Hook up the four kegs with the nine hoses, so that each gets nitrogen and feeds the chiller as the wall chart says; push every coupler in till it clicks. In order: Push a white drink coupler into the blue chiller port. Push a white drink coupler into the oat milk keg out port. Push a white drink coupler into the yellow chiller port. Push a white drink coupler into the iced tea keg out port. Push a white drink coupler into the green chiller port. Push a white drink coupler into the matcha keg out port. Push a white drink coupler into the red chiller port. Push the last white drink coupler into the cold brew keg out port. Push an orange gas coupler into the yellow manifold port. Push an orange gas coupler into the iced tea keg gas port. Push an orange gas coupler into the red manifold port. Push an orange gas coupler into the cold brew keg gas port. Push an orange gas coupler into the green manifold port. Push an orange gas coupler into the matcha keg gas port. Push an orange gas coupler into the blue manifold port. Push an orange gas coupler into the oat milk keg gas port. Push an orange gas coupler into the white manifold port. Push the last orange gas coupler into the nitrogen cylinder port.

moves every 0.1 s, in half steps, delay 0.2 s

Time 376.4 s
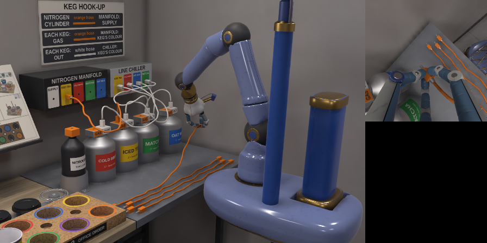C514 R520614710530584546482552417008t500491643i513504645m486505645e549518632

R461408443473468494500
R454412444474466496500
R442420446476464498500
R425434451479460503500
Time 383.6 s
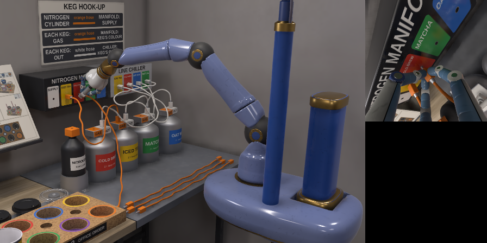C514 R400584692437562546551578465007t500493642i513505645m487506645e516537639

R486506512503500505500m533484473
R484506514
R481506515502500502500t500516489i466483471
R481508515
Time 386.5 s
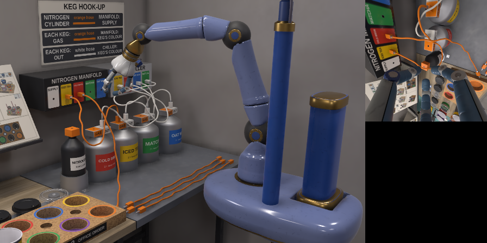C514 R436572653452586520538541417025t500480647i518510647m482510647e545518624

R544508444455530478500
R544508444457530479500
R544508444457532477500
R544514442459534475500
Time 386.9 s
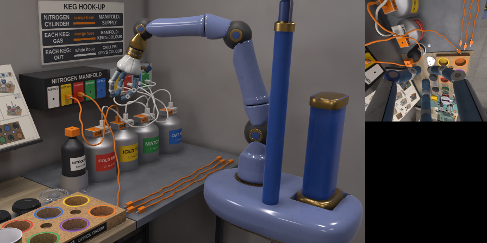C514 R445574640466594500521508403025t500480647i518511647m482510647e546517624

R540522442461536477500
R534540443463540480500
R525556443465542480500
R510572451467542480500
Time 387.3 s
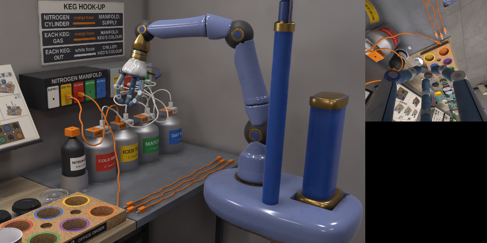C514 R455580626479595479491477403025t500480647i518511647m482510647e548517623

R496582461469542481500e473508504
R491586470469540477500
R486584473468538472500
R484584475469534469500
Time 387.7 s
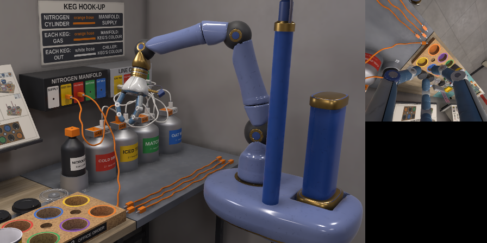C514 R456596617484592463459460418025t500480647i518511647m482510647e543518624

R484586475469530467500
R484590471469530465500
R482598471470528463500
R481606470474526463500
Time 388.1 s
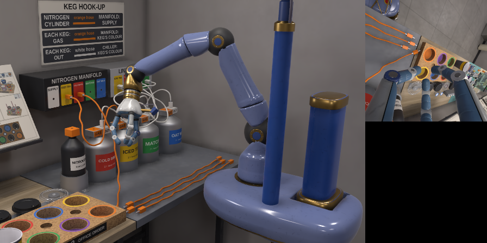C514 R453612612493585448434457438025t500480647i518511647m482510647e532524629

R478614472479522468500
R479618480487514482500
R479616493
R481590503
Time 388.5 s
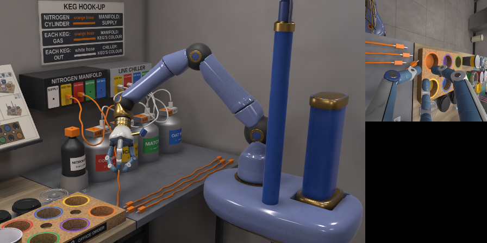C514 R449637605504575434415468458025t500480647i518511647m482510647e511541637

R487556506
R495526505
R500508502
hold
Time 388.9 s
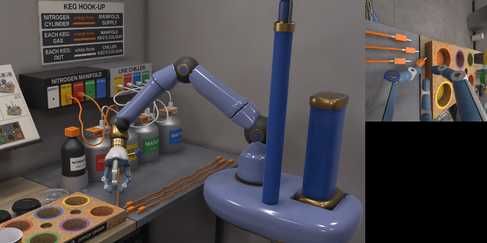C514 R446651605504575434415468459025t500480647i518511647m482510647e504550640

hold
R499506494495498491500t500498500i501500500m499501500
R498512489489496480500
R494516487484494475500
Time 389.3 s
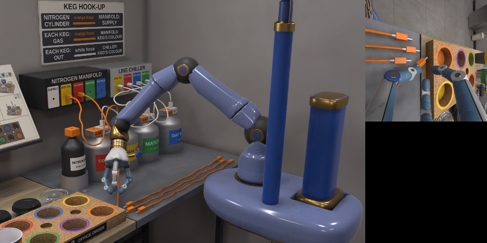C514 R446652605505574433415469458025t500480647i518510647m482510647e503552640

R496516487482494473500
R499518484484494473500
R499522482486494475500
R499526480490496486500
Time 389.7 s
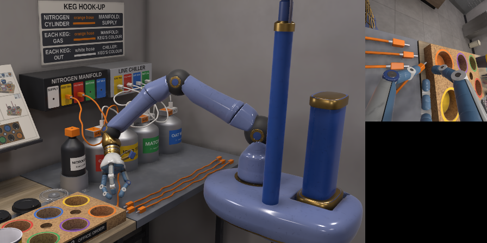C514 R446654602520565427412480458027t500478647i518511647m481511647e498561641

R499528480495500495500e485530490
R500524486
R503522492
R502518498
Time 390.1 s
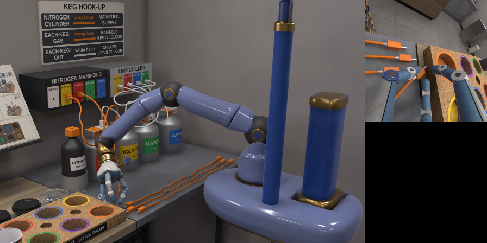C514 R446660598527559424411485457027t500478647i519511647m481511647e492573639

R502514500
R502508500
R502506498i500501500
R500506498
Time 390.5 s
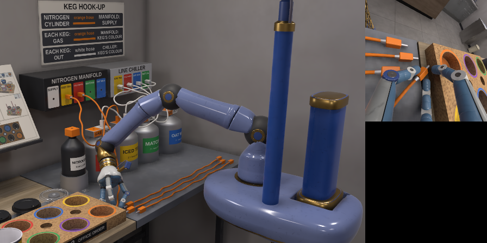C514 R446663598527559424411485457026t500478647i519510647m483511646e492574639

Rm496499501
Rm495499501
Ri501501500m493500502
Rt500501500i497499500m498498502
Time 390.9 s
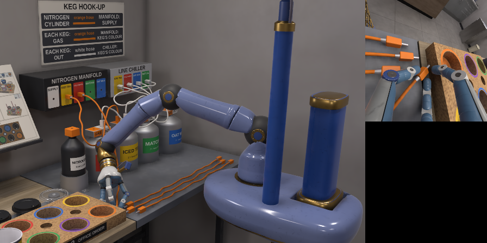C514 R446663598526559424411485457025t500478647i518510647m485511646e492574639

Ri495497500m501497501
Rm502497501
R502502498t500503499i498499499m501497499
Rt500508497i493496495m506494496
Rt500514494i486492491m513491491
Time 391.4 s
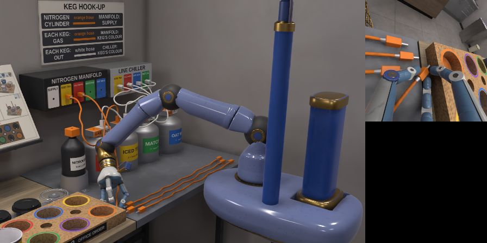C514 R446664598527559424411485457019t500479647i514508647m488509646e492575639

Rt500511495i488493493m511492493
Rt500506498i497498499m504494497
R500498500t500507498m504492497
R500492500t500509497i498499500m506491496
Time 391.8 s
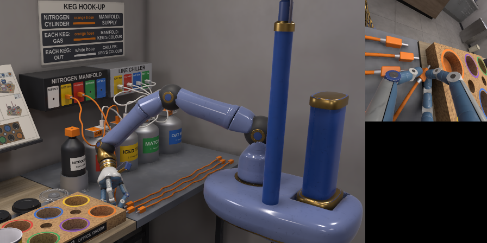C514 R446664597527559424411485457008t500483645i506503641m491509644e492575639

R500482500t500511495i496498498m508490494
R500470500m508489494
R500462500t500512495i494497497m510488493
R502460500
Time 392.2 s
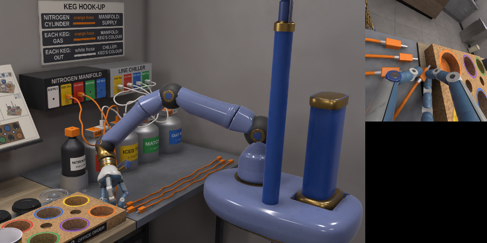C514 R446660598527559424411485457008t500483646i506503642m491509645e493572639

R502464500
R500470500
R500476500m509487493
R500486500
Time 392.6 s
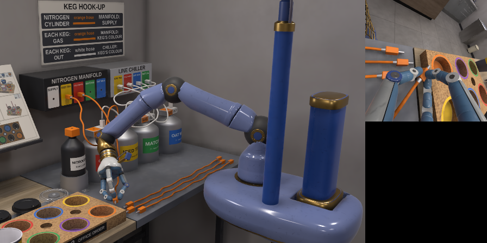C514 R446653598527559424411485457007t500483646i505503642m491509645e494567639

hold
hold
hold
R502472511504504503500
R504442523506512503500t500512494i495498497m509486492
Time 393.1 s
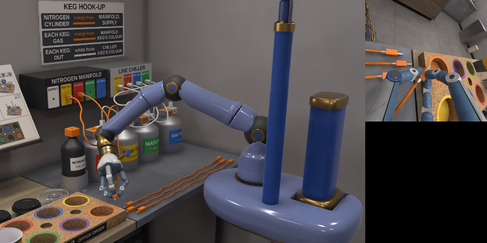C514 R446651598527559424411485457007t500483646i505503642m491509645e495566639

R508414536509522508500t500513494i494497497m510485492
R507400544511528510500t500512494i495498497m508486492
R509390546511534510500t500513494m510485492e582392493
R509388546508538511500t500512494m509486493e588400484
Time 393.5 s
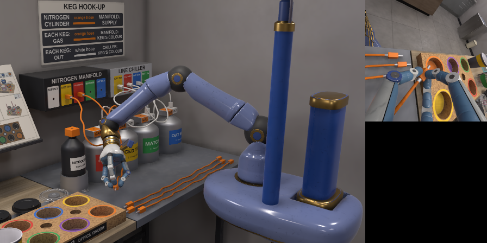C514 R447639603515563424407483467007t500483646i504503642m490508645e505549640

R507390546506538513500i496499498
R504392547504538513500m509486492
R488398551502538512500
R469406552500536514500
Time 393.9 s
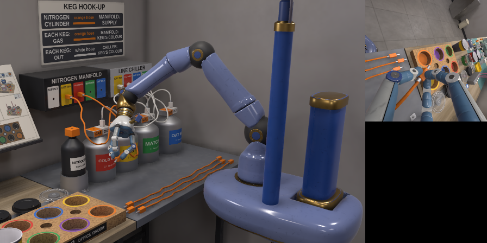C514 R447615613488568427403475492007t500483646i504503641m490508646e524530637

R453420549505526519500
R446434546517514521500t499514493m510485491
R445444538529500523500t499516492i495497497m512483490
R450454530537490522500t499517491i493496495m514482488
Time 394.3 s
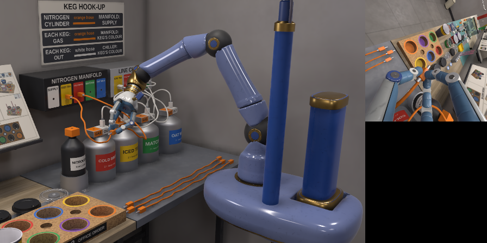C514 R440597623465567435408464513007t500483646i504503641m490508646e532525635

R459462526540484519500t499518490i492496495m515482487
R464464524542480517500t499518490
R466468525542478515500t499518490
R466470525542478513500
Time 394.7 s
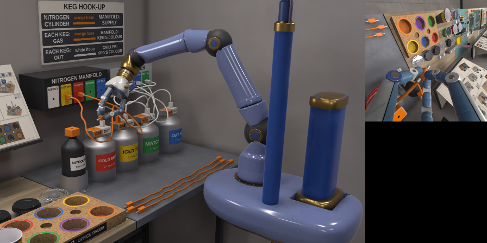C514 R430588630459577450414450494006t500483646i503503641m490508645e530526633

R469474527543480511500
R474478532543478511500t499518490i494497496m514482487
R478482535541476509500
R481486540541476507500
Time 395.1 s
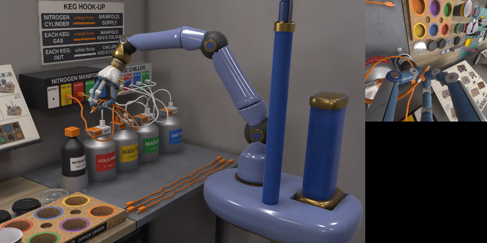C514 R423582637459585469422449464006t500483646i503503641m490508645e526527631

R483492540544476505500
R487494542544476505500
R491496543542476503500t499518490i495497497m514481487
R493500545542476501500
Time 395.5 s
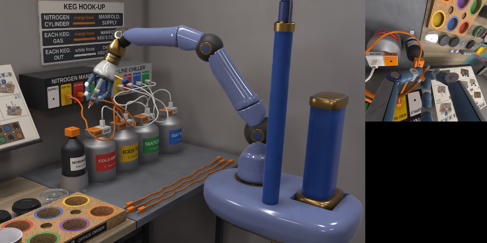C514 R419580645459590488433461437006t500483646i503503641m490508645e523529630

R493504545543476499500
R491506545543476499500
R493514545541476497500t499518490i496498497m513481487
R493526543541476495500t499518490i496498498
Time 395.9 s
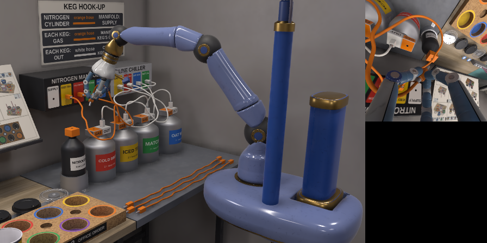C514 R417580656459591508447483417006t500483646i503503641m490508645e521530629

R494540536544476493500t499518490
R495552528544476491500t499518490m513481488
R499568520540478490500t499518490i497498498
R499578516532482491500t499518490
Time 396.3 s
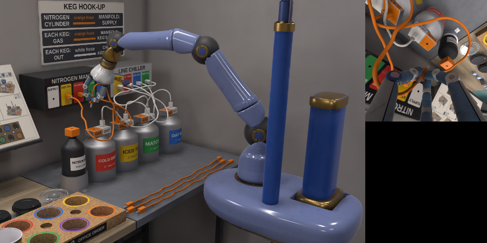C514 R416586665460587527463512408006t500483646i503503641m490508645e519531626

R500570510519490495500t498518490
R501550506509496497500t498518490i497498499
R501526504t498518490
Rt499513493i502501501m508486492
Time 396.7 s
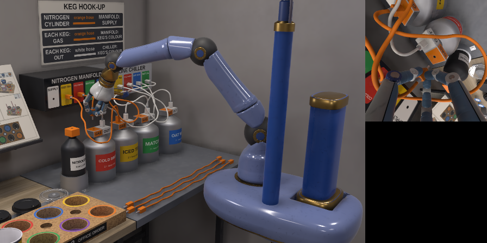C514 R416600668461583539474531408006t500483646i503503641m490508645e517532624

Rt499513493i502501501m508485492
Rt499514493m510484491
Rt500512494i494496496m512491492
Rt500508497i499499500m507494496
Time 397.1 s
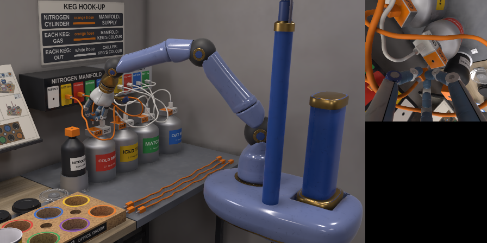C514 R416602669461583539475531409007t500483646i505503642m490508645e517532624

hold
Rt500510496i497498499m508491495
Rt500512495i495497497m510490493
Rt500512494i494496496m511489492
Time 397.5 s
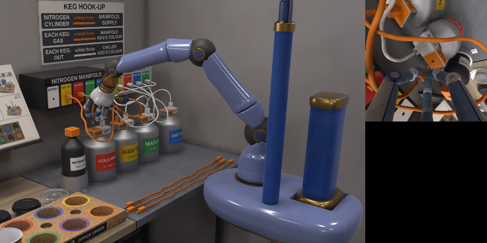C514 R416602669461583539475531409008t500483647i505503642m491509645e517532624

hold
hold
R500506500498500498500
R500512500497500495500
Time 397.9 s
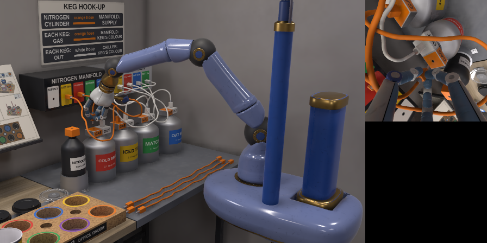C514 R416602669461583539475531409007t500484646i504503642m491509645e517532624

R500516502495500493500
R502516502495500493500
R500512500497500495500
R500508500
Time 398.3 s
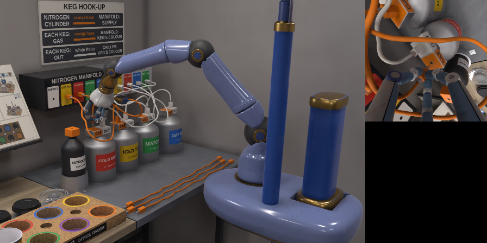C514 R416604669463585538475530408007t500484646i504503642m491509645e515534625

R500504500
hold
hold
R502500500496500499500
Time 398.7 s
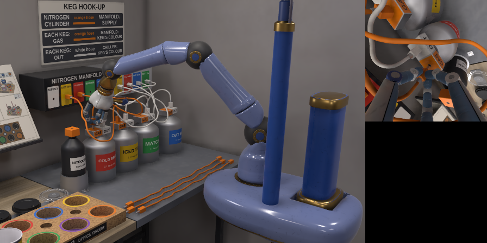C514 R416607669465586536476529407007t500484646i504503642m491509645e514535626

hold
R502502502496500499500
R500504500
R500508500
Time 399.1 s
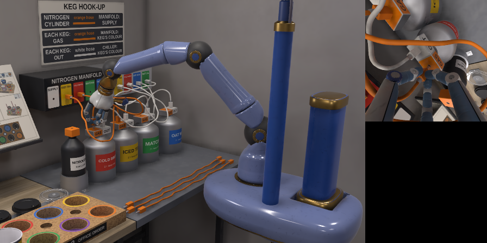C514 R416607669466587534476527407007t500484646i504503642m491509645e514535627

R500510500
R500510500t500513494i493496496m512488492
hold
Rt500514493i491495494m514487490
